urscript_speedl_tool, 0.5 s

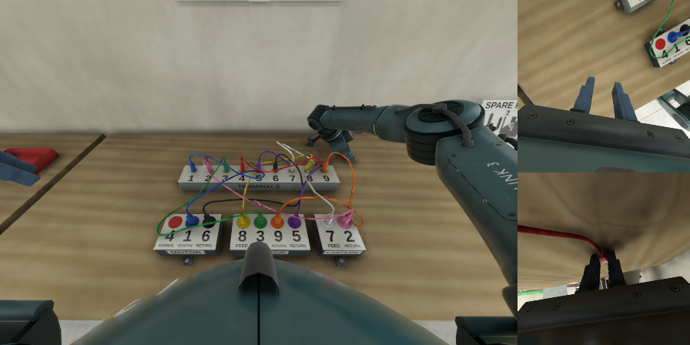R 337 417 487, 70 71 -8, 12 -1 99, 14. L -420 223 216, 22 94 25, 74 0 -67, 30. Base. Head 0 46. Camera 432, 0 72 70, 100 0 0

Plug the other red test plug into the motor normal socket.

speedl(in_tool([-0.113, -0.008, -0.123, 0.00, 0.00, 0.00]), a=5) # right
rq_move(255) # right
speedl(in_tool([0.000, 0.000, 0.000, 0.00, 0.00, 0.00]), a=5) # left
rq_move(187) # left
set_base([0.000, 0.000, 0.000])
set_head([0.00, 0.00])
